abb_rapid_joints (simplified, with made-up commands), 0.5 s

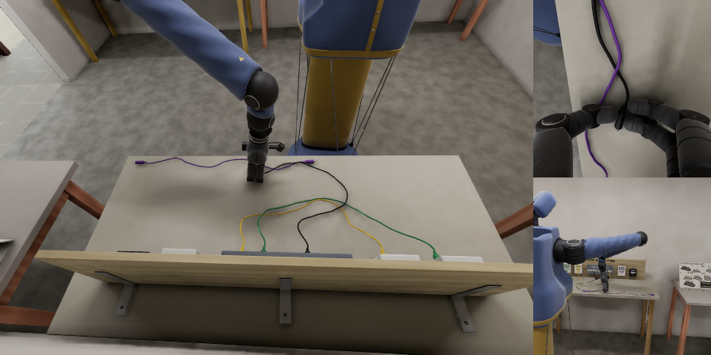R joints 101 46 -124 119 -71 -10 154, 630 -321 851, 3 -15 -99, 99 11 1, 10, tips 0 -17 157, 15 17 156, -15 13 160. Torso joints 737. Camera 1126 -165 1570, -55 -13 -83, -14 99 -6
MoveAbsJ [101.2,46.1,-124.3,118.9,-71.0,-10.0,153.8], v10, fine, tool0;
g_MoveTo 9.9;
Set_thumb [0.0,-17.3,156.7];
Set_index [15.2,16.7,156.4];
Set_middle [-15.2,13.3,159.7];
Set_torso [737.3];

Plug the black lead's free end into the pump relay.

MoveAbsJ [101.4,45.7,-124.3,119.1,-71.8,-9.7,154.1], v10, fine, tool0;
g_MoveTo 0.0;
Set_thumb [0.0,4.9,144.8];
Set_index [15.2,0.8,151.0];
Set_middle [-15.2,-4.7,148.7];
